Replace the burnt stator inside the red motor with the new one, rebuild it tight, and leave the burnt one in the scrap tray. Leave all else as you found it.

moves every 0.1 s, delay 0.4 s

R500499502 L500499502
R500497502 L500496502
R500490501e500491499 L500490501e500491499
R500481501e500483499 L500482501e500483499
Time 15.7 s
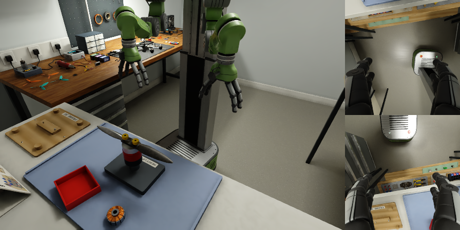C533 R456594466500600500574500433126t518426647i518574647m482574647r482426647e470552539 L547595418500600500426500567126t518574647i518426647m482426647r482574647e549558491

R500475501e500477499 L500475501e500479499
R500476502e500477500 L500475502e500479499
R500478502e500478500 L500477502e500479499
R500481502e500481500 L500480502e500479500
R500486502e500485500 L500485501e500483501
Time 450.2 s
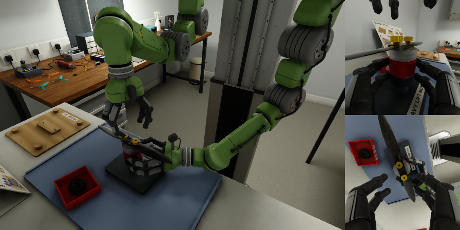C533 R472584365503600495579500562061t518461647i518538647m482537647r482463647e504548432 L473615365400500504504500600049t518532646i518467646m482466646r482533646e595579398

R486493514502502501500
R493496508
hold
hold
hold
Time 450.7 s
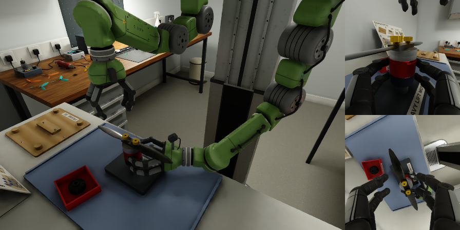C533 R459578377501600499581500558059t518462647i518538647m482537647r482462647e502542435 L473615365400500504504500600049t518532646i518467646m482466646r482533646e595580398

Lt500482495i500526493m500526493r500474493
L501500501t500499500i500501500m500501500r500499500
Lt500501500i500499500m500499500r500501500
L502500501t500501500i500499500m500499500r500501500
L507500500t500502500i500499500m500499500r500501500
L512500500t500502500i500499500m500499500r500502500
L515499499t500509500i500492500m500493500r500508500
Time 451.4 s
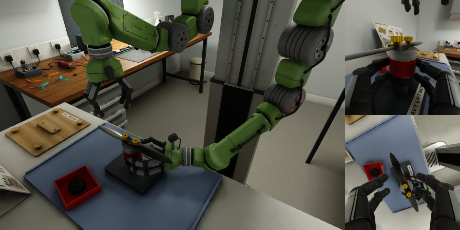C533 R457577378500600500582500558059t518462647i518538647m482537647r482462647e501541436 L473615365400500504504500600050t518533646i518466646m482465646r482534647e595579398

L516498499t500513500i500486500m500487500r500513500
L517498499499501501500t500515500i500484500m500485500r500516500
L517498498500502501500i500489500
L522499497500503500500
L527498496500504500500t500502500
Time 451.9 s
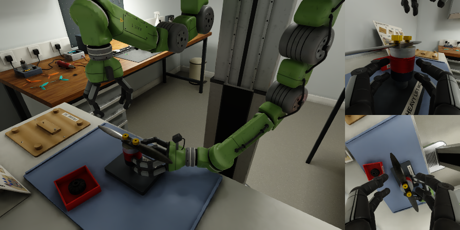C533 R457577378500600500582500558059t518462647i518538647m482537647r482462647e501541436 L477615365400500504504500600059t518538646i518463646m482462647r482537647e598580400

L532498495500505500500
L534498494500506500500
L535498494500506500500
L533498494500506501500
L527499495500506501500
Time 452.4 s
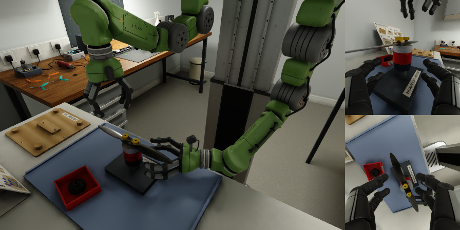C533 R457577378500600500582500558059t518462647i518538647m482537647r482462647e501541436 L488615364400500508508500600089t518552646i518447646m482447647r482553647e603579404

L520499496500505500500
L511499497
L504499499
hold
hold
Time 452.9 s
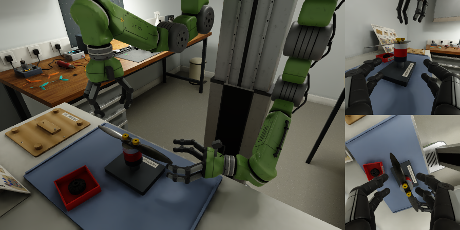C533 R458577378500600500582500558059t518462647i518538647m482537647r482462647e501541436 L506614361402500518518500598090t518553646i518447646m482447647r482553647e603579408

hold
hold
hold
hold
hold
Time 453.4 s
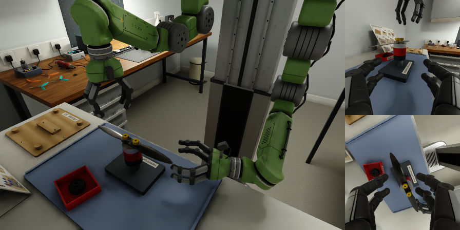C533 R458577378500600500582500558059t518462647i518538647m482537647r482462647e501541436 L508614361402500521521500598090t518553646i518447646m482447647r482553647e602579408

hold
hold
hold
hold
hold
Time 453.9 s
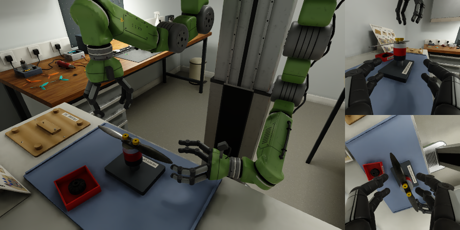C533 R458577378500600500582500558059t518462647i518538647m482537647r482462647e501541436 L508614361402500521521500598090t518553646i518447646m482447647r482553647e602579408

done
